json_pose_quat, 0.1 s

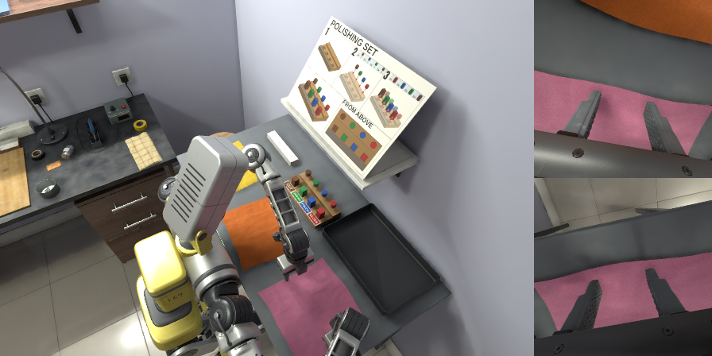R 303 -387 814, 0 6 -100, -100 -4 0, 56. L 301 -149 813, -1 -5 -100, 100 -2 0, 55. Base. Camera 11 -500 1881, 30 55 -78, 88 -48 -1
{"right": {"position": [0.303, -0.387, 0.814], "rotation": [0.019, -0.721, 0.693, 0.021], "gripper": 0.056}, "left": {"position": [0.301, -0.149, 0.813], "rotation": [0.017, 0.713, 0.701, -0.021], "gripper": 0.055}, "base": [0.000, 0.000, 0.000]}

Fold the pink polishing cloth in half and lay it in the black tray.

{"right": {"position": [0.303, -0.385, 0.807], "rotation": [0.019, -0.711, 0.702, 0.020]}, "left": {"position": [0.300, -0.153, 0.807], "rotation": [0.017, 0.704, 0.710, -0.019]}}
